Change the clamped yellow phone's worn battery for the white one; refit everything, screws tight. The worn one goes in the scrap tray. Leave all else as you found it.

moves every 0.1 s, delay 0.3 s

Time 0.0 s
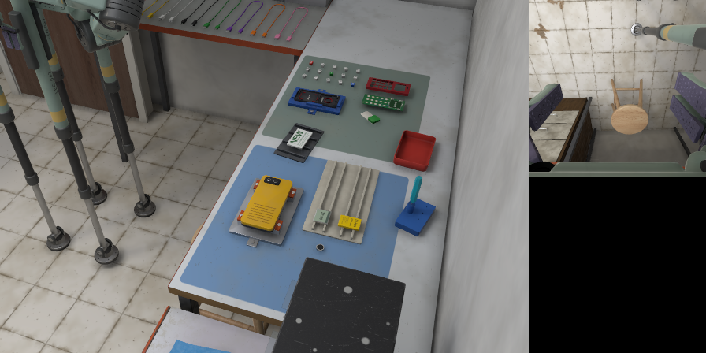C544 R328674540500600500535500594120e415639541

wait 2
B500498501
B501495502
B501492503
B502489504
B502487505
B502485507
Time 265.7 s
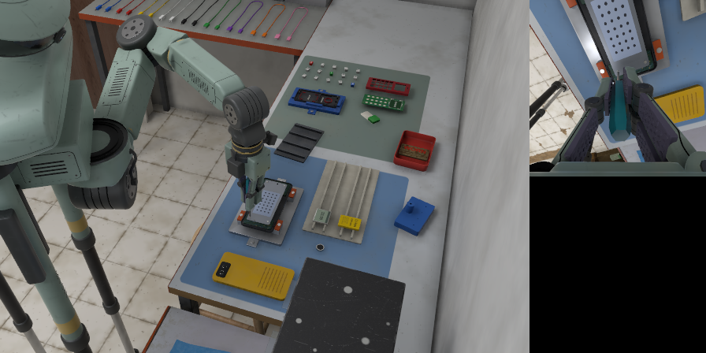C544 R490708450500600501576501435012e430649517

R501501500500522500500
R501501500500544500500
R501501500500554500500
R501501500499556500500
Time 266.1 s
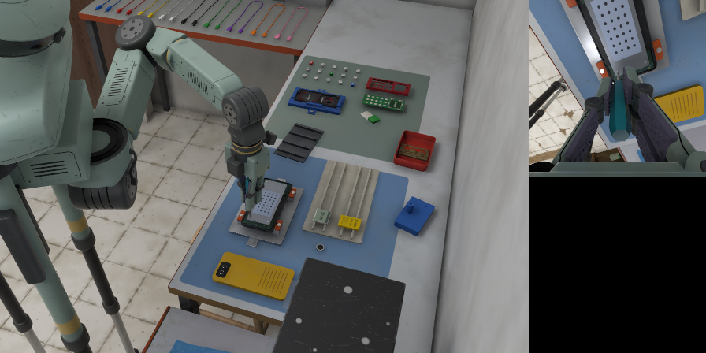C544 R490708450500600500576500435012e429649517

R501501500500555500500
R500501499500554499500e503511502
R500501499500555499500e500504501
R500501500500556500500e498499501
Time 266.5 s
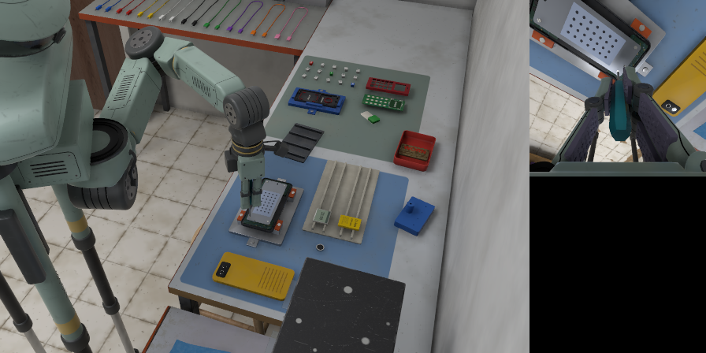C544 R490708450499600500506500400012e434661519

R501501500500556500500e501502500
R500501500500555500500e499499500
R500501499500553500500e500501501
R500501499500554500500e499500501
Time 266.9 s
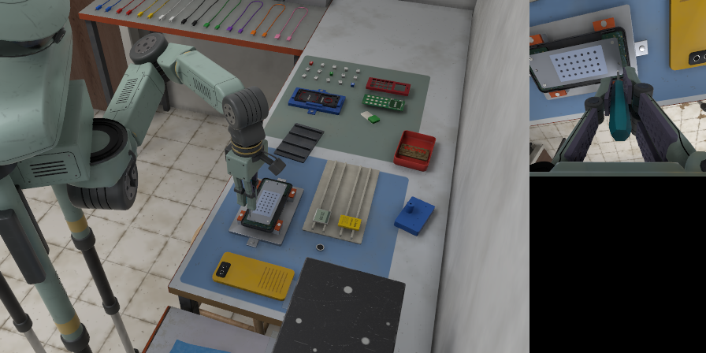C544 R490708450500600500433500426012e435661519

R500501500500554500500e502507501
R500501500500556500500e499502501
R500501500500555500500e501503500
R500501500500555500500e498497500
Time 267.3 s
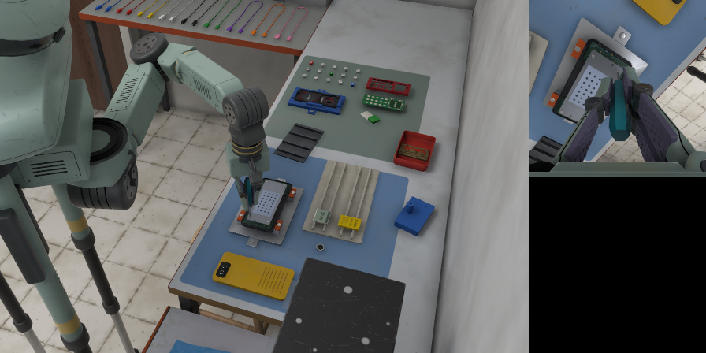C544 R490708450500600500400500495012e435662520

R500501500500554500500e501502500
R500501500500555500500e499498500
R500501500500554500500e501502500
R500501500500555500500e498497500
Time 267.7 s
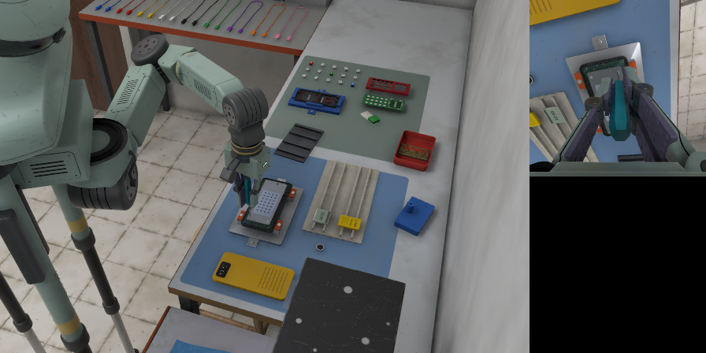C544 R490708450500600500420500560012e435662520

R500501500500555500500e500505502
R500501500500555500500
R500501500500555500500
R500501501500551500500e508522501
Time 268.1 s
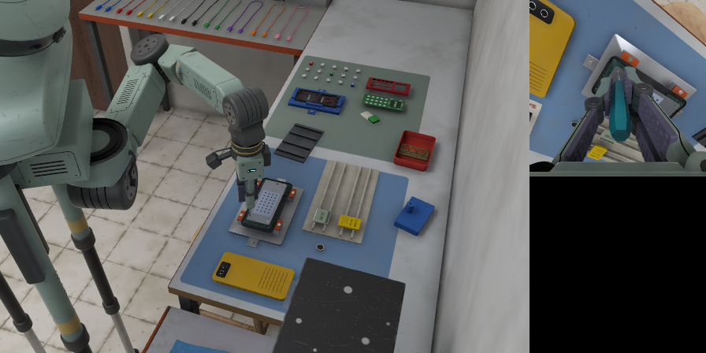C544 R490708450500600500487500599012e435662520

R500501501499532499500
R500500500500513499500
R500497500500502500500
R500494500500497500500
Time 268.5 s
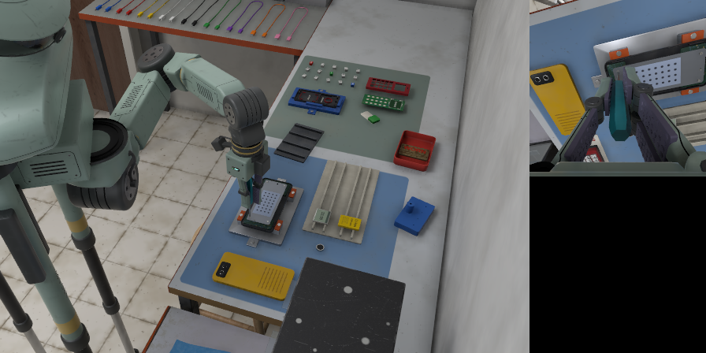C544 R490708450500600500566500575012e438670520

R500494500500478500500
R500498499500457500500
R500500499500447500500
R500500500500445500500e488472497
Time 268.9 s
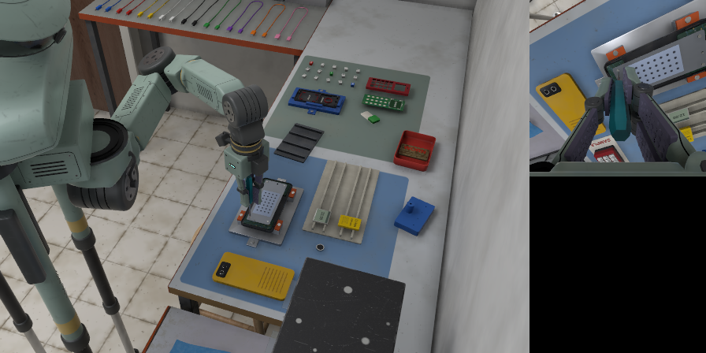C544 R490707450500600500568500573012e438670520

R500500500499445500500
R500500500499445500500
R501500500500447500500e492479496
R501500500500446500500
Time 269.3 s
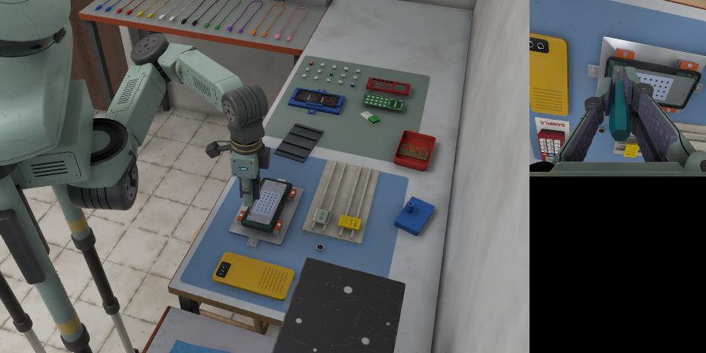C544 R490707450500600500506500600012e434660519

R500500500500445500500
R500500500500446500500e495487496
R500500499500446500500e498495499
R501501500500445500500e501502501
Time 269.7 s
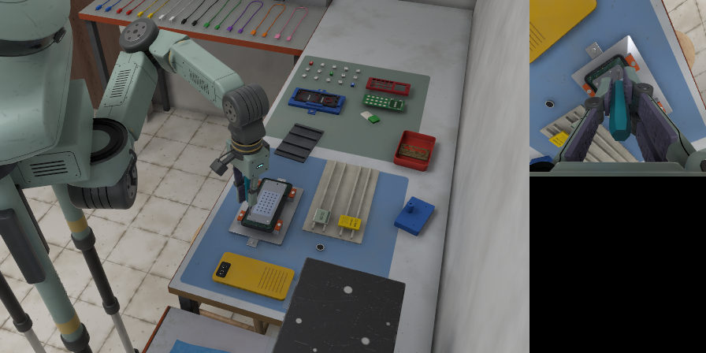C544 R490707450500600500432500573012e430650517

R500501501500446500500e499500500
R500500500500447500500e500502501
R500500500500445500500e501503501
R501500500500445500500e500500500
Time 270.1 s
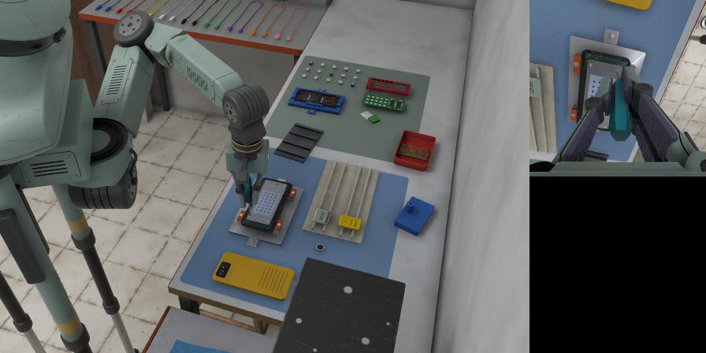C544 R490707450500600500400500502012e429646516

R500501501500445500500e500502501
R500500501500445500500e497496499
R500500500500445500500e499499500
R500500500500446500500e499498499
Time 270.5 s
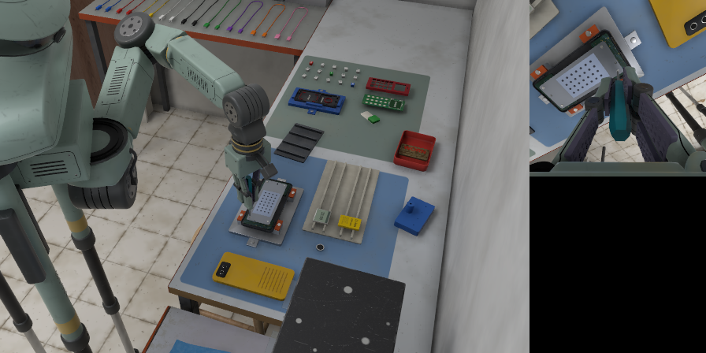C544 R491707450500600500428500431012e429646516

R500500500500446500500e500501500
R499500501500446500500e499499499
R499500500500444500500e499501501
R499501500500449500500e500500500
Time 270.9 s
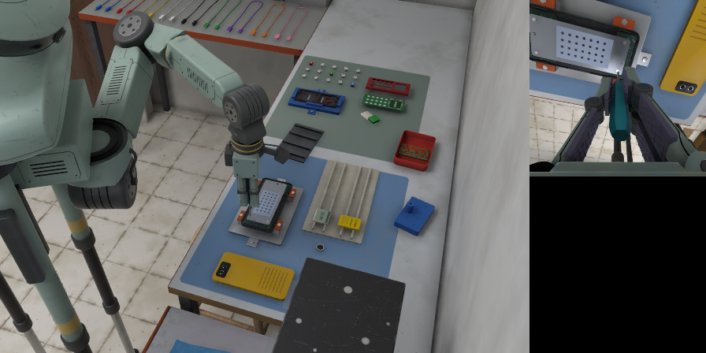C544 R491707450500600500500500400012e429646516

R500502500500468500500
R500503500
R500502501500498500500
R500501502
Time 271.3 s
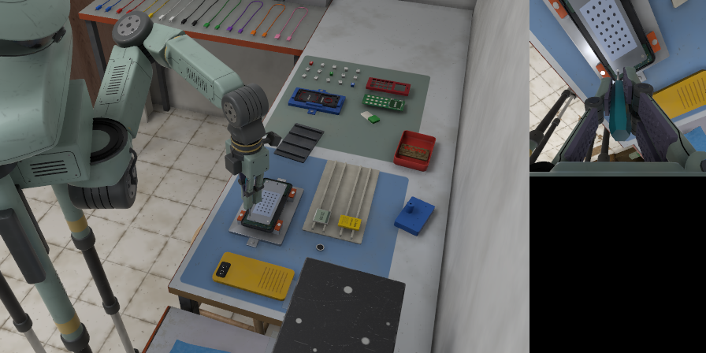C544 R490707450500600500574500433012e428646516

R500501500
R501500498
R501500499
R501500502
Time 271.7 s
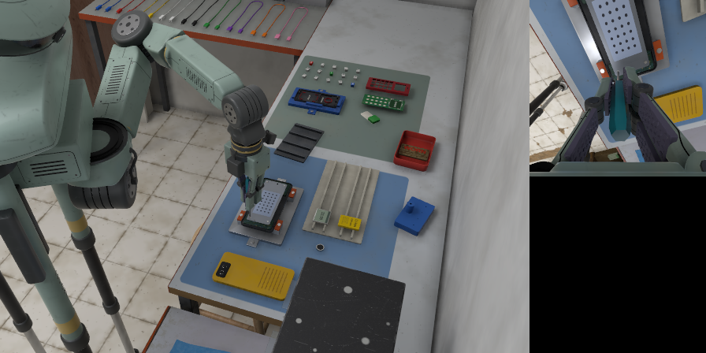C544 R490708450500600500577500436012e428646516

R501500501
R501500498
R501500498
R500501500
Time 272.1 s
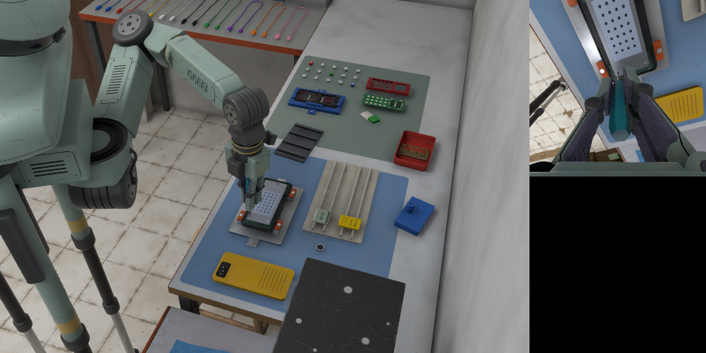C544 R490708450500600499577500436012e428646516

hold
hold
hold
hold
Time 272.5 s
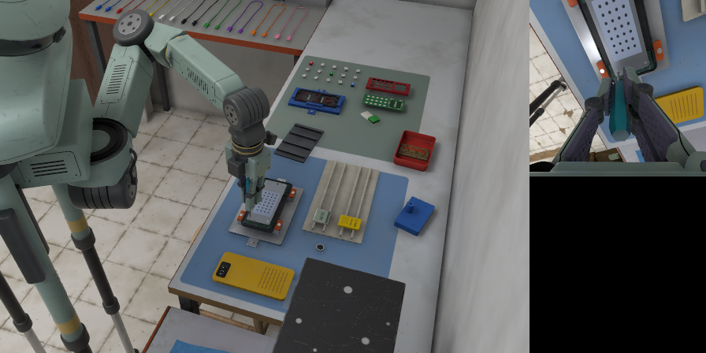C544 R490708450500600500577501436012e429645516

hold
R500501500500522500500
R501501500500544500500
R501501500500554500500e511530508
R501501500500555500500
R501501500500555500500
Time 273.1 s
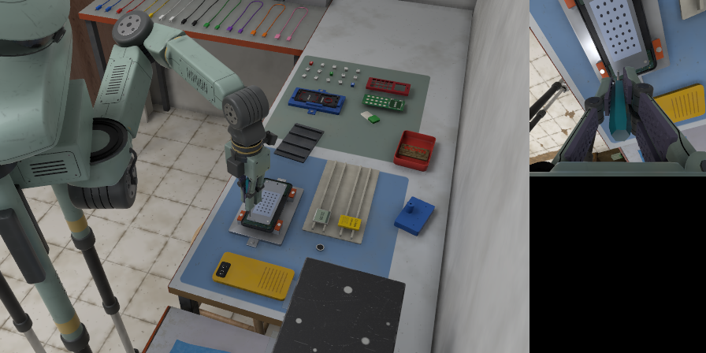C544 R490708450500600500570500428012e429647516

R501501499500554500500
R500501499499554499500e503511501
R500501500499555499500
R500501499500555500500e500499500
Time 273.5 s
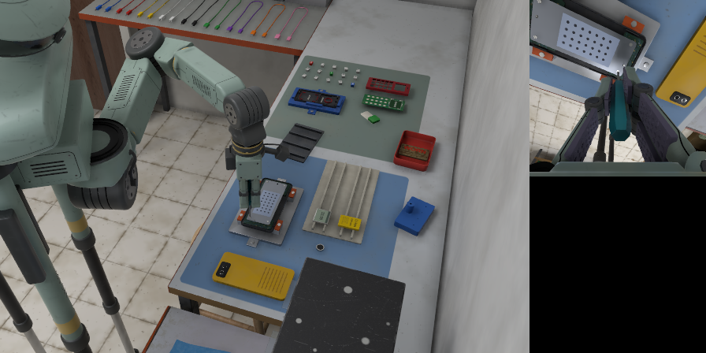C544 R490708450499600500498500400012e434658519

R500501499500555500500e502500499
R500501499500554500500e498496500
R500501500500554500500e500503501
R500501500500553500500e499499500
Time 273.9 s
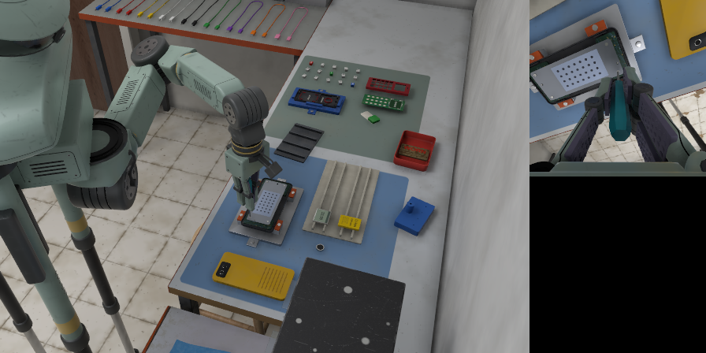C544 R490708450500600500427500432012e435662520

R500501500500554500500e501503500
R500501500500555500500e498497500
R500501500500555500500e500503501
R500501500500554500500e499499500
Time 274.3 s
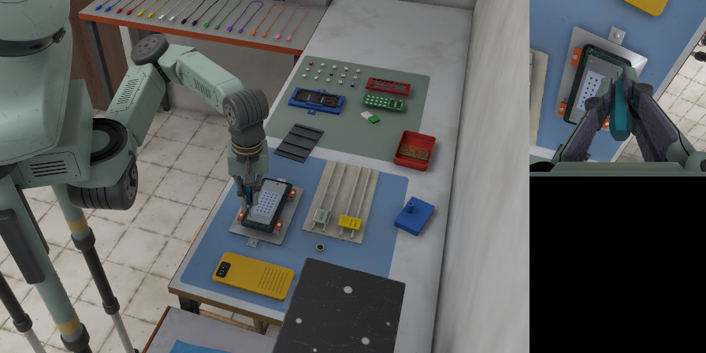C544 R490708450500600500400500503012e435662520

R500501500500554500500e501502500
R500501500500554500500e499498500
R500501500500555500500e500502501
R500501500500554500500e498499501
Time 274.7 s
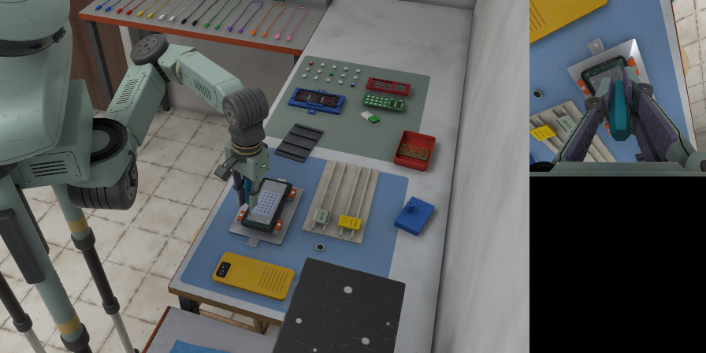C544 R490708450500600500440500580012e435662520

R500501500500554499500e499504501
R500501500500554499500
R500501501500551500500
R500501500500534500500
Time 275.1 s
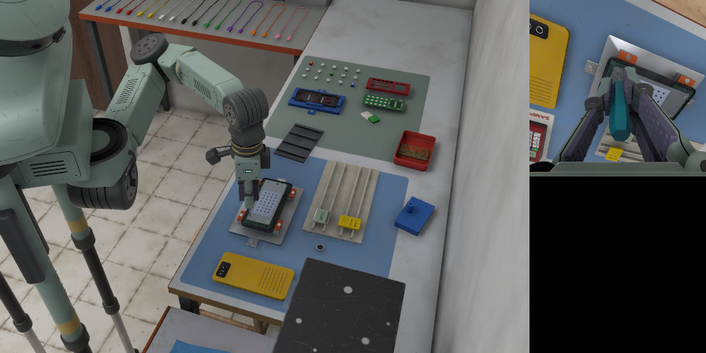C544 R490708450500600500516500599012e434662520

R500500500
R500497500500502500500
R500494500500497500500
R500493500500482500500
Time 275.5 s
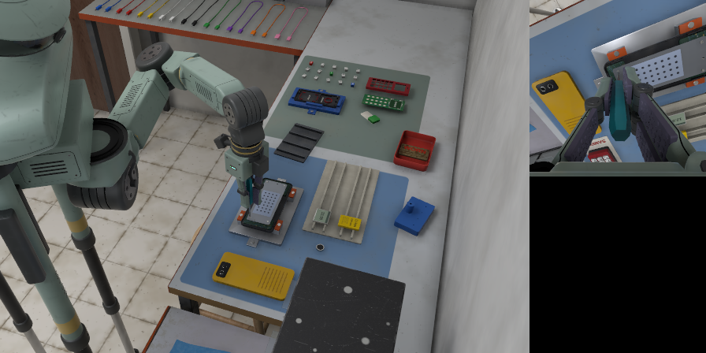C544 R490708450500600500566500575012e437668520

R500497500500465500500e492481499
R500500500500455500500
R500501500499454500500
R500501499499455500500
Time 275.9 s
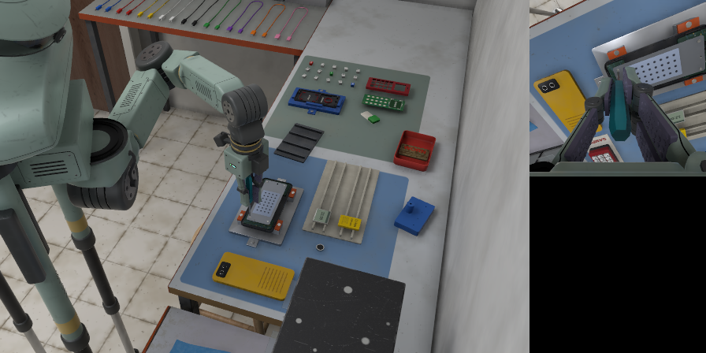C544 R490706450500600500554500584012e436664520

R501501500500455500500e491475495
R500501500500454500500e493480495
R500501500500455500500
R500501500500455500500
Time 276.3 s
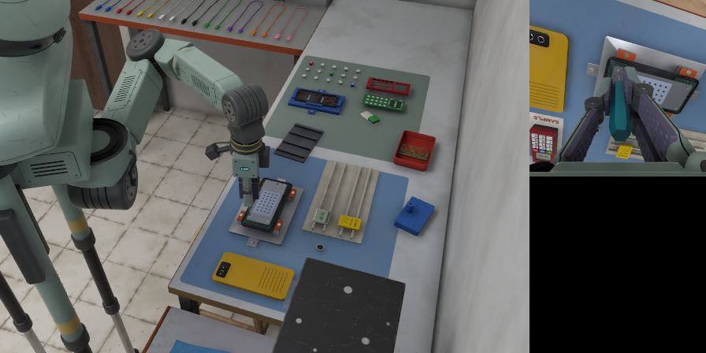C544 R490707450500600500490500600012e432654518

R501500500500457500500
R501502500500474500500
R500503501500489500500
R500502499
